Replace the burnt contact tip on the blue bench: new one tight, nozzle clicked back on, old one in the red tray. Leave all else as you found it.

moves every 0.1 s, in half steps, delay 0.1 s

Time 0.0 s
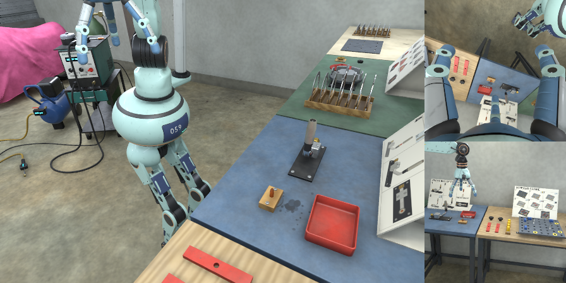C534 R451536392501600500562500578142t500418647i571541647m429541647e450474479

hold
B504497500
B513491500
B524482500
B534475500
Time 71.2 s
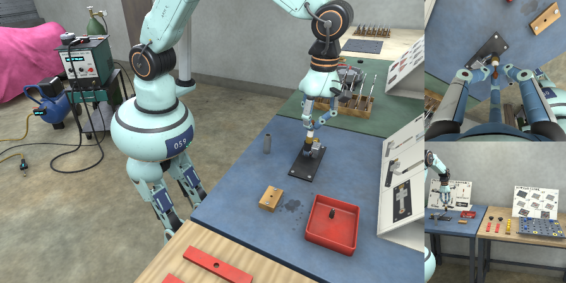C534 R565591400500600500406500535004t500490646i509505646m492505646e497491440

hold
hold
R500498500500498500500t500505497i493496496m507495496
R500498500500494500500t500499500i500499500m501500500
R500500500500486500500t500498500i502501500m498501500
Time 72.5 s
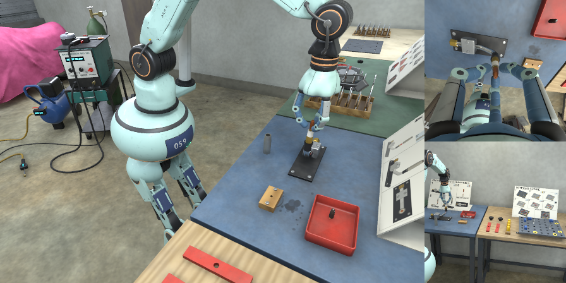C534 R565591400500600500436500423018t500483647i515508647m485509647e497491440

R500500500500380500500
R500500500500380500500
R500500500502378501500
R500500500502378501500
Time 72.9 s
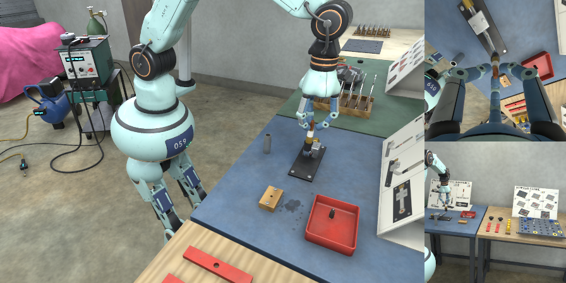C534 R565591400500600500521500402018t500483646i515508647m485509647e497491440

R500500500500382500500
R500500500500380500500
R500500500502380501500
R500500500502380501500
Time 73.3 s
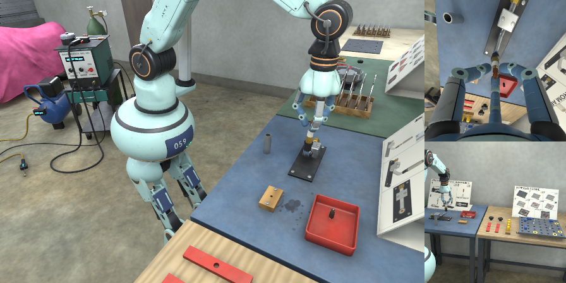C534 R565591400500600500590500455018t500483646i515508647m485509647e497491440

R500500500500382500500
R500500500500380500500
R500500500500380500500
R500500500500382500500
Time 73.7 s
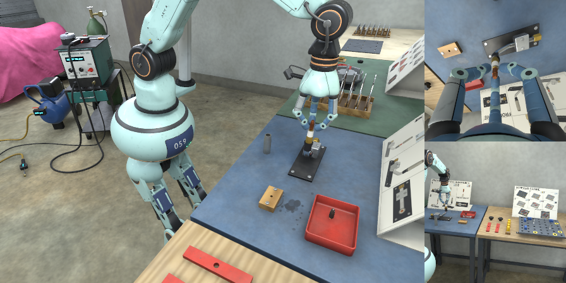C534 R565591400500600500591500542018t500483646i515508647m485509647e497491440

R500500500499380502500
R500500500499382502500
R500500500502384501500
R500500500502408501500
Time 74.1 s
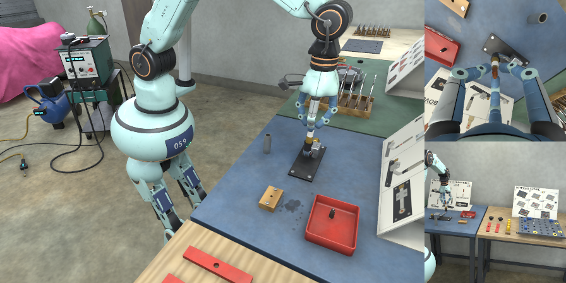C534 R565591400500600500525500597018t500483646i515508647m485509647e497491440

R500500500500436500500
R500500500500468500500
R500500500500490500500
hold
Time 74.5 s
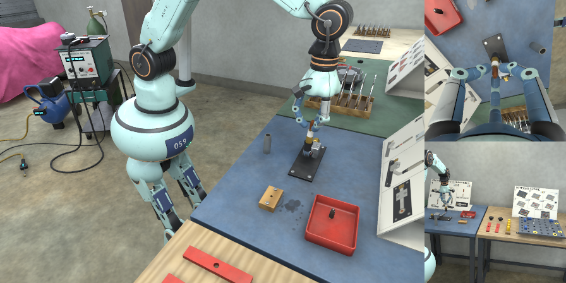C534 R565591400500600500485500599018t500483646i515508647m485509647e497491440

hold
R500500500500504500500t500505500i496498500m505497500
R500500500500506500500
R500500500500510500500t500505500i496498500m505497500
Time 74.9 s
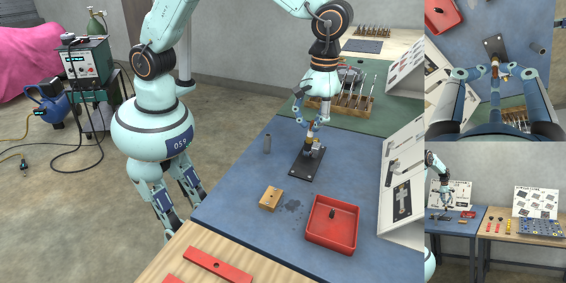C534 R565591400500600500486500599014t500485647i514508647m487508647e497491440

R500500500500520500500t500505500i495498500m505497499
R500500500500556500500t500501500i496498500m505497499
R500500500500592500500i499499499m502499499
R500500500498610499500t500505497i494497496m506496496
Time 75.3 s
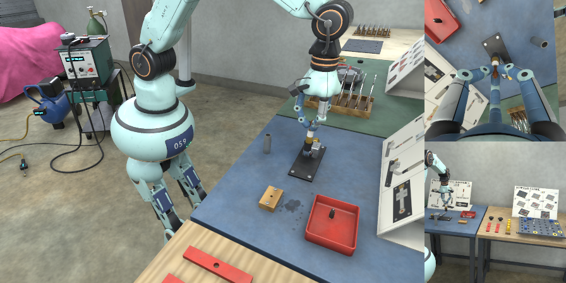C534 R565591400500600500526500597008t500488647i510506647m491506648e498491440

R500502500498616499500t500510495i489494493m511493493
R500500500500614500500t500512494i486492492m514491491
R500500500500616500500i487493492
R500500500500614500500
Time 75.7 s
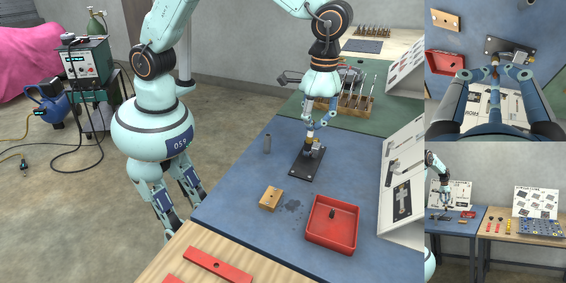C534 R565591400500600500586500552005t500489646i509505646m491505647e498492440

R500498500498614499500
R500500500498614499500
R500500500498616499500
R500498500501614498500
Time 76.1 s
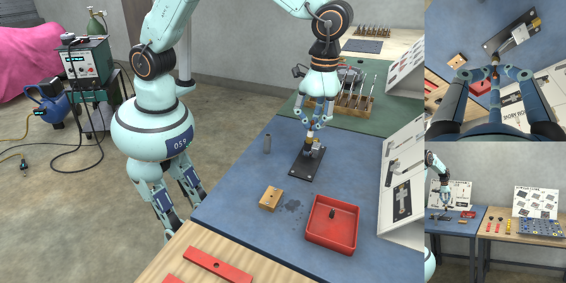C534 R565591400500600499591500459005t500490646i509505646m491505647e498491440

R500498500501614498500
R500500500500616500500
R502500501498616499500
R502500501498616499500
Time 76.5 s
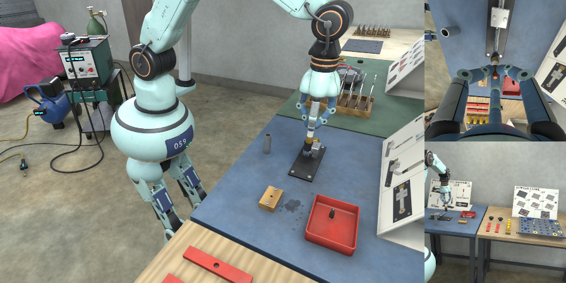C534 R565592400500600500529500404005t500490646i509505646m491505647e498491440

R500498500500614500500
R500498500500616500500
R500500500498614499500
R502500501498612499500
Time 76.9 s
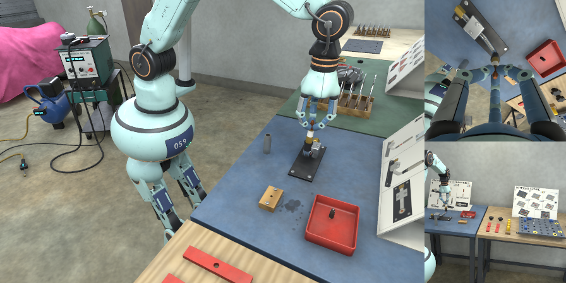C534 R565592400500600500446500416005t500490646i509505646m491505647e498491440

R502498501498612499500
R500498500500616500500
R500500500500616500500
R500500500498614499500
